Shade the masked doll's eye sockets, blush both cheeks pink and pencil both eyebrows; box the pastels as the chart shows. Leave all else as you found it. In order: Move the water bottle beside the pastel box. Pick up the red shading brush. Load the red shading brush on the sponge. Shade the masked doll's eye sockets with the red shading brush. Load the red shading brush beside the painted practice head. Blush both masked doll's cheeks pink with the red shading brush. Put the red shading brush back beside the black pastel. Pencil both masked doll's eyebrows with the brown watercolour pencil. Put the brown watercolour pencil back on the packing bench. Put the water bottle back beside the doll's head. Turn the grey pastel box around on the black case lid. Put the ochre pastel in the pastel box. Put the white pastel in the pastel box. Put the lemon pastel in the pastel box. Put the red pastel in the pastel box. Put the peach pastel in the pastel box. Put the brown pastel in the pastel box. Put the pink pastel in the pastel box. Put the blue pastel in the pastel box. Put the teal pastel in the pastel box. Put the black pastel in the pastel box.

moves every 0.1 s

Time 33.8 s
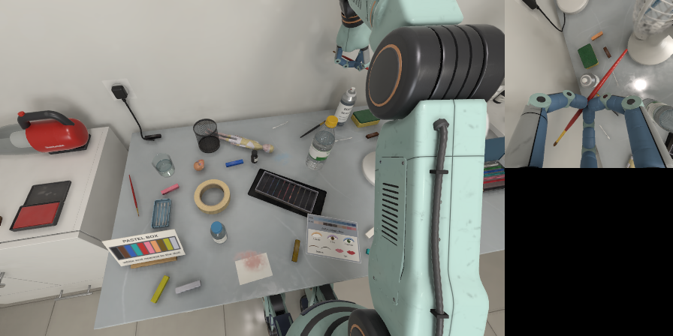C556 R581589406545588517449541425001t500489632i504505633m493504632e551536309 E490556

R541502496490474480500
R542502494488475480500
R541503495487476479500
R540506496486478479500
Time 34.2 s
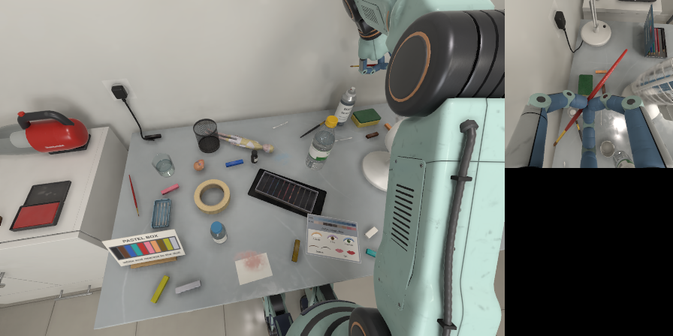C556 R597589404560577522487536408001t500489632i504505633m493504632e553531304 E490556

R538514497485480480500
R536525499486483482500
R532539503488486484500
R526550506490489486500
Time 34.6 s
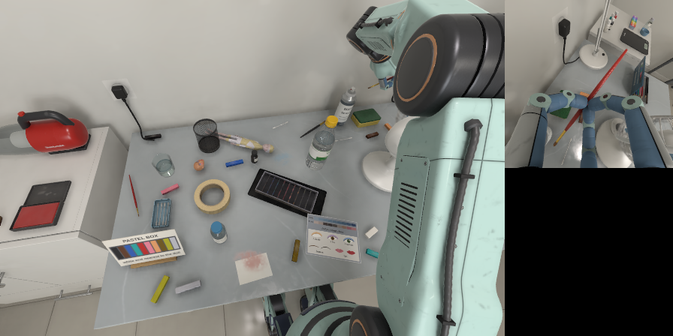C556 R616600404575561527525511404001t500489632i504505633m493504632e557533306 E490556

R524555507490490487500
R523555507490491488500
R521551506491492489500
R518545506492493490500
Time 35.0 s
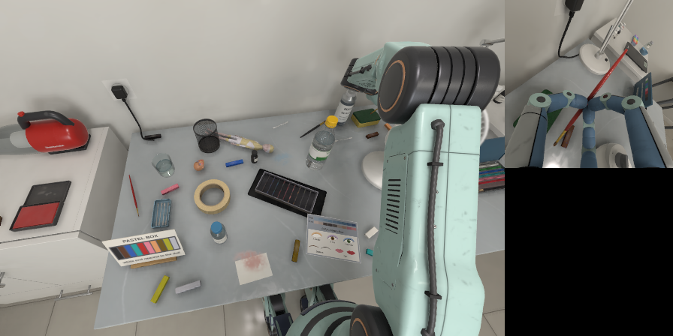C556 R626622407581551529538491408001t500489632i504505633m493504632e561546316 E490556

R514534504494495493500
R509522503496497495500
R504511501
R501504500
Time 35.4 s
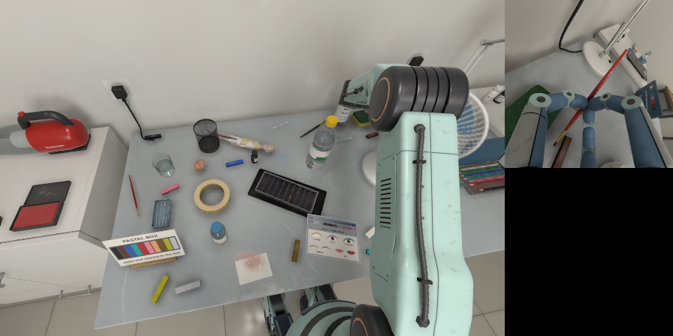C556 R630633409584546529542481411001t500489632i504505633m493504632e563555320 E490556

R500499500500500500500
R500499500
hold
hold
R501502495
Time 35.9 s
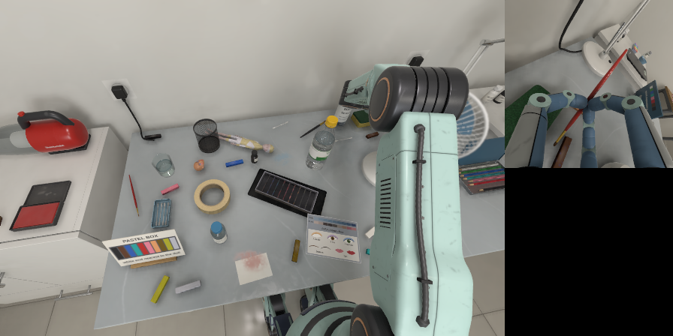C556 R630633409584546529542481411001t500489632i504505633m493504632e563555320 E490556

R503505490
R504506489
R503506489
R503506489
